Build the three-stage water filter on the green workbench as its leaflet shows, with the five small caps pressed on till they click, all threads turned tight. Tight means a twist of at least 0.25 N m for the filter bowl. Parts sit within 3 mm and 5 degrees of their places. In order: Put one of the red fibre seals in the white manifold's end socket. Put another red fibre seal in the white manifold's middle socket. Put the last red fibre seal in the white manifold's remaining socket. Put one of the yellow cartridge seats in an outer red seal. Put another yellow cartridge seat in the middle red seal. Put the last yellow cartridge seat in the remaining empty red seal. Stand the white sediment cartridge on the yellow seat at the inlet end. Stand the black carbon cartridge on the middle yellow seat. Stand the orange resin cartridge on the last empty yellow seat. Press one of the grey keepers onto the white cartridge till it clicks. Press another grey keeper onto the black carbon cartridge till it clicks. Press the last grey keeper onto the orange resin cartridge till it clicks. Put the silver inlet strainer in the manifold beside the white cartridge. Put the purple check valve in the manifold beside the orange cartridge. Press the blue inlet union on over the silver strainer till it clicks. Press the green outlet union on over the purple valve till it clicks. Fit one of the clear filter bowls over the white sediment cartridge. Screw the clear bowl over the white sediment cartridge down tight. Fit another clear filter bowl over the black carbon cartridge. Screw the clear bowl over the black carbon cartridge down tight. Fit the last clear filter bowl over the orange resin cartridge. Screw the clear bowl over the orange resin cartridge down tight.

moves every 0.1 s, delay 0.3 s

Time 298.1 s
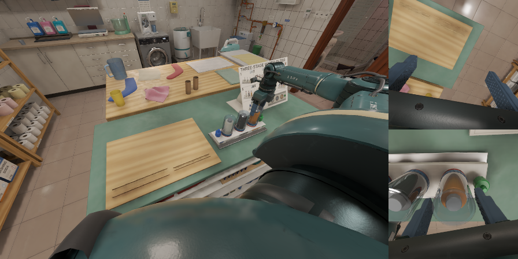C546 R586610391500600499574501568066e603544320 L441502307500600501418501443110e428474238 E466546

R500500500500445501500
R500500500500445500500
R500500500501445500500
R500500500501445500500
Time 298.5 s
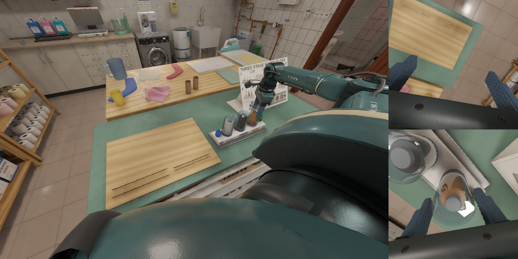C546 R586610391500600499501501600066e603544320 L441502307500600501418501443110e428474238 E466546

R500500500500445500500
R500500500500445500500
R500500500500449501500
R500500500500468501500
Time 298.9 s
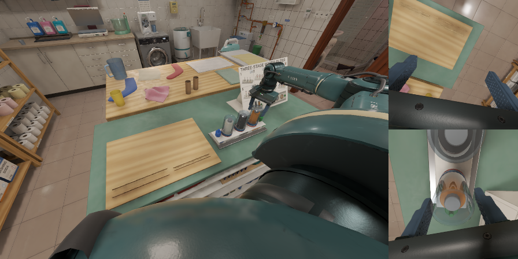C546 R586610391500600499421501561066e603545320 L441502307500600501418501443110e428474238 E466546

R500500500500488500500
hold
R500500500500500500485
hold
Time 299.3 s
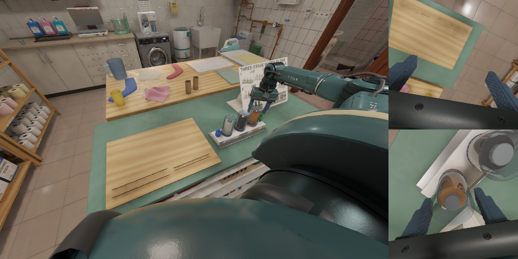C546 R586610391499600499401500517066e603545320 L441502307500600501418501443110e428474238 E466546

hold
hold
R499500500500504500500
R499500500500523500492
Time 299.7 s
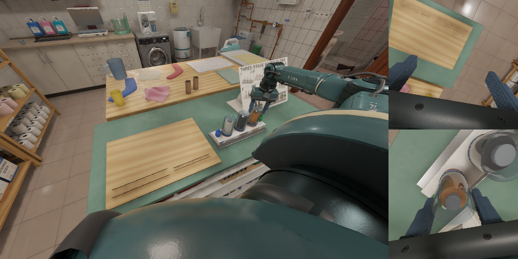C546 R586610391500600499401500516058e603545320 L441502307500600501418500443110e428474238 E466546

R499500500500543500500
R499500500499553500500e500498501
R499500500499554500500
R499500500499555499500
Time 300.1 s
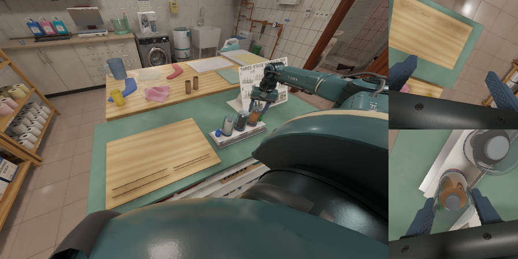C546 R586610391500600499408500538058e603545320 L441502307500600501418500443110e428474238 E466546

R499500500499555499500
R499500500499555499500
R499499500499555499500
R499499501499555500500
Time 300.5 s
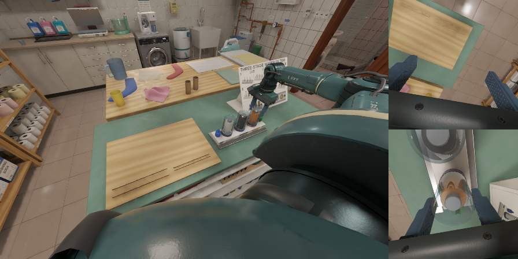C546 R586611391500600499464500593058e603544320 L441502307500600501418500443110e428474238 E466546

R499499501499555500500
R499499501498555500500
R498499501498555500500
R498499501499555500500
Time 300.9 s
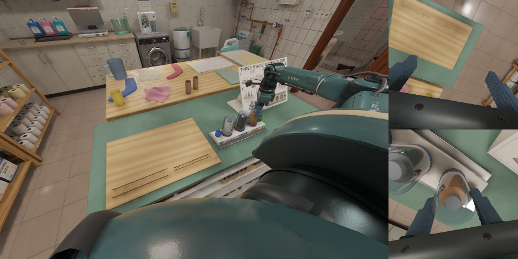C546 R586611391500600500552500585058e604544319 L441502307500600501418501443110e428474238 E466546

R499499501499555501500
R499499501499555501500
R499499501499555500500
R499499501499555500500
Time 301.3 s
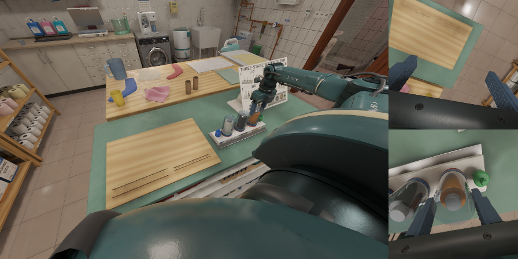C546 R586611390501600499595500531058e603544320 L441502307500600501418500443110e428474238 E466546

R499499502500555500500
R499499501500556500500
R500499501500556500500
R500498501499555500500
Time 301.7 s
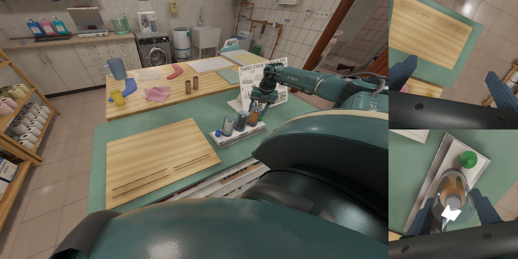C546 R586611390500600499588499452058e603545320 L441502307500600501418500443110e428474238 E466546

R500498501499555500500
R500498501499555500500
R500498501499555500500e499498502
R500498501499555500500
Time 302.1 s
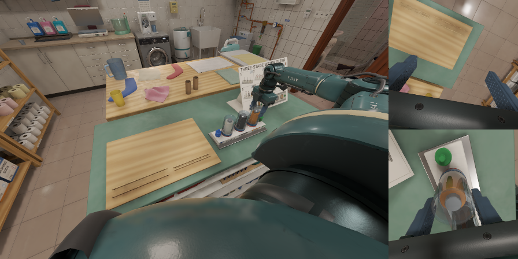C546 R586611390500600499515499401058e603545319 L441502307500600501418500443110e428474238 E466546

R500498500499551500500
R500498500499532500500
R500498500498512500500
hold
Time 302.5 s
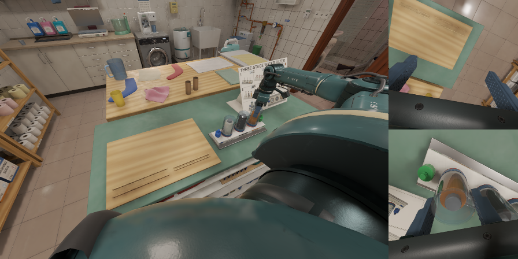C546 R586612391500600500447500415058e603544319 L441502307500600501418500443110e427474238 E466546

hold
R499498500499500501510
R499498500499500501509
R500498500
